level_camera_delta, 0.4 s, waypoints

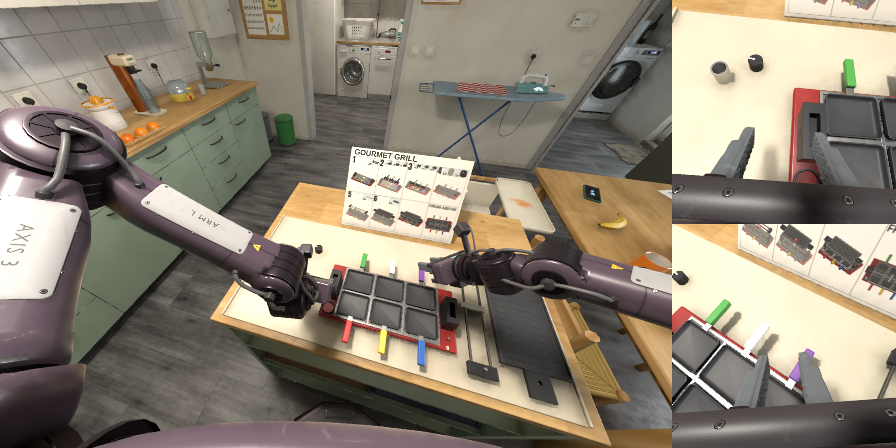R 254 521 347, -24 76 60, 93 0 38, 30. L -49 554 316, 17 76 62, 96 0 -27, 60. Base. Head 3 46. Camera 665, 0 72 69, 100 0 0

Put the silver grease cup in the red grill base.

R500500500500500500500 L420512612500500500500 B500500500 E500500
